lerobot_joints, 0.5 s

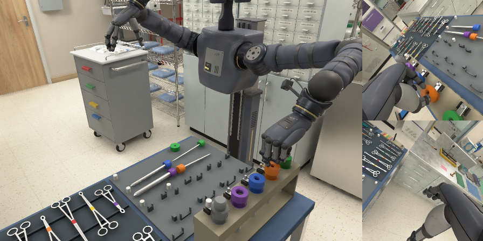R joints 120 14 -79 82 82 -98 67, 540 6 393, 0 0 -100, 100 0 0, 96, tips 15 -12 123, 21 106 124, 4 106 125, -13 107 122, -28 104 102. L joints 40 108 -45 90 123 -53 -33, 421 593 172, 0 0 -100, -98 22 0, 6, tips 15 -31 124, 15 -62 125, 6 -43 74, -10 -40 66, -21 -39 60. Torso joints 655. Base. Camera 924 926 590, -49 -74 -46, -83 56 -3
{"right_j1.pos": 120.4, "right_j2.pos": 13.7, "right_j3.pos": -79.4, "right_j4.pos": 81.6, "right_j5.pos": 82.3, "right_j6.pos": -98.0, "right_j7.pos": 66.8, "right_grip.pos": 100, "right_thumb_x.pos": 14.9, "right_thumb_y.pos": -12.0, "right_thumb_z.pos": 123.1, "right_index_x.pos": 21.1, "right_index_y.pos": 105.6, "right_index_z.pos": 124.2, "right_middle_x.pos": 3.9, "right_middle_y.pos": 106.3, "right_middle_z.pos": 125.3, "right_ring_x.pos": -12.5, "right_ring_y.pos": 106.7, "right_ring_z.pos": 121.6, "right_little_x.pos": -28.1, "right_little_y.pos": 104.4, "right_little_z.pos": 102.2, "left_j1.pos": 39.8, "left_j2.pos": 108.1, "left_j3.pos": -45.2, "left_j4.pos": 89.9, "left_j5.pos": 123.0, "left_j6.pos": -53.3, "left_j7.pos": -32.6, "left_grip.pos": 6, "left_thumb_x.pos": 14.8, "left_thumb_y.pos": -31.3, "left_thumb_z.pos": 124.1, "left_index_x.pos": 15.4, "left_index_y.pos": -61.6, "left_index_z.pos": 125.1, "left_middle_x.pos": 6.5, "left_middle_y.pos": -43.5, "left_middle_z.pos": 74.0, "left_ring_x.pos": -9.6, "left_ring_y.pos": -40.2, "left_ring_z.pos": 65.7, "left_little_x.pos": -21.4, "left_little_y.pos": -38.9, "left_little_z.pos": 59.6, "t1.pos": 654.6, "forward.pos": 0.0, "left.pos": 0.0, "turn_left.pos": 0.0}

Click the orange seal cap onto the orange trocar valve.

{"right_j1.pos": 120.3, "right_j2.pos": 13.0, "right_j3.pos": -79.6, "right_j4.pos": 80.6, "right_j5.pos": 82.1, "right_j6.pos": -97.9, "right_j7.pos": 66.4, "right_grip.pos": 100, "right_thumb_x.pos": 14.9, "right_thumb_y.pos": -12.0, "right_thumb_z.pos": 123.1, "right_index_x.pos": 21.1, "right_index_y.pos": 105.6, "right_index_z.pos": 124.3, "right_middle_x.pos": 3.9, "right_middle_y.pos": 106.3, "right_middle_z.pos": 125.3, "right_ring_x.pos": -12.6, "right_ring_y.pos": 106.7, "right_ring_z.pos": 121.6, "right_little_x.pos": -28.2, "right_little_y.pos": 104.3, "right_little_z.pos": 102.2, "left_j1.pos": 39.7, "left_j2.pos": 107.1, "left_j3.pos": -47.7, "left_j4.pos": 89.6, "left_j5.pos": 122.9, "left_j6.pos": -51.0, "left_j7.pos": -33.6, "left_grip.pos": 5, "left_thumb_x.pos": 15.5, "left_thumb_y.pos": -33.9, "left_thumb_z.pos": 124.0, "left_index_x.pos": 15.5, "left_index_y.pos": -60.1, "left_index_z.pos": 124.9, "left_middle_x.pos": 6.5, "left_middle_y.pos": -43.3, "left_middle_z.pos": 73.7, "left_ring_x.pos": -9.7, "left_ring_y.pos": -40.2, "left_ring_z.pos": 65.5, "left_little_x.pos": -21.1, "left_little_y.pos": -38.9, "left_little_z.pos": 59.8, "t1.pos": 654.1, "forward.pos": -0.1, "left.pos": 0.0, "turn_left.pos": 0.0}
